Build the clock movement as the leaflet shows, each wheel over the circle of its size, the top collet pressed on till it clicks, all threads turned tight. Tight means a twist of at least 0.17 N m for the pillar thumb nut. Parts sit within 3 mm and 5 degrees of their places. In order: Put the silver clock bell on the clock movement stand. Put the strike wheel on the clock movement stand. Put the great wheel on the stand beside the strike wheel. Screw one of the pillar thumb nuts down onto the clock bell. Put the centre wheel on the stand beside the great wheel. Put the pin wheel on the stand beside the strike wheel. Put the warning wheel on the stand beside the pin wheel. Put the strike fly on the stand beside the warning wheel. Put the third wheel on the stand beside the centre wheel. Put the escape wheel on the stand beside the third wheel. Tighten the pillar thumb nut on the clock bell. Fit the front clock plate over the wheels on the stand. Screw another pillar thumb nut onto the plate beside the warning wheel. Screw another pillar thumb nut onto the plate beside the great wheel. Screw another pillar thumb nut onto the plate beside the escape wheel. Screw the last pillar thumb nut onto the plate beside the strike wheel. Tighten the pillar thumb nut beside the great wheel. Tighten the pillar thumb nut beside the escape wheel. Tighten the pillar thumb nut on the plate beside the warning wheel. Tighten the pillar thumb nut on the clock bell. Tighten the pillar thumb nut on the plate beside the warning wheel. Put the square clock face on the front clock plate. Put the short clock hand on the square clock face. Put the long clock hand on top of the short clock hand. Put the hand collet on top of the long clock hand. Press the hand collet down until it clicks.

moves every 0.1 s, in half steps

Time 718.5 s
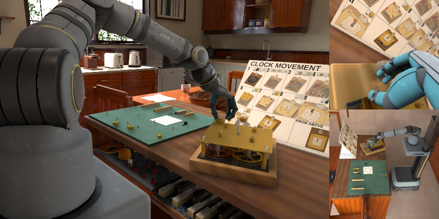C515 R547553435503600500596497528030t515520603i521563607m505562606e460479384

Rt495485501
Rt496490500i499500499
Rt498497500
Rt501505500i499499499
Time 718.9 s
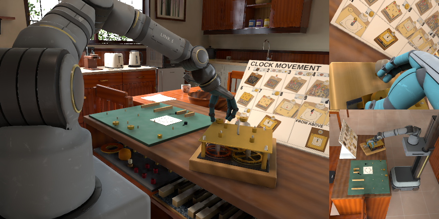C515 R547554434502600500596498528042t511508604i520563606m505563605e460479384

Rt501507501
Rt501507500
Rt501505500
Rt501505500
Rt501505500
Rt501505500
R502490498t501506499
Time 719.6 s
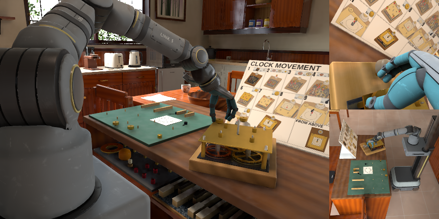C515 R547554434502600500596498528037t513514605i520562605m505563605e460479384

R501474496
R501458496t501506499
R501448496
R500456498500500502500t499501500
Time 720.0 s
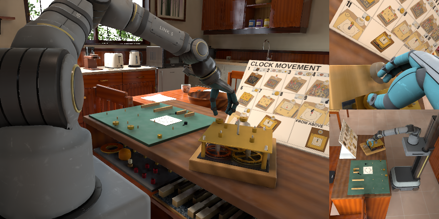C515 R547548434502600500596498528031t514519604i520562605m505563605e459477383

Rt499498500
hold
Rt500497500
hold
hold
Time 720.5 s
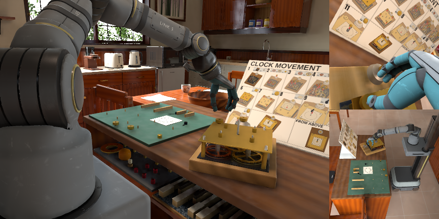C515 R547545434502600500596499528034t513516604i520562605m505563605e459476382

hold
hold
R502498498
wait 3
Rt500497500i500504500m500503500
Rt500491500i500509500m500509500
Rt500486500i500514500m500514500
Rt500483500i500517500m500517500
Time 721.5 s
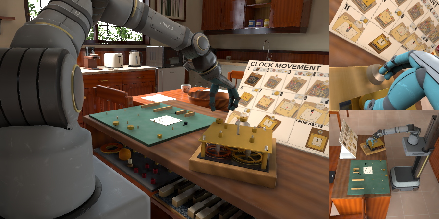C515 R547545434502600500596499528054t513506604i520573605m505573606e459476382

Rt500482500i500517500m500518500
Rt500486499m500514500
Ri500507499
Ri500503499
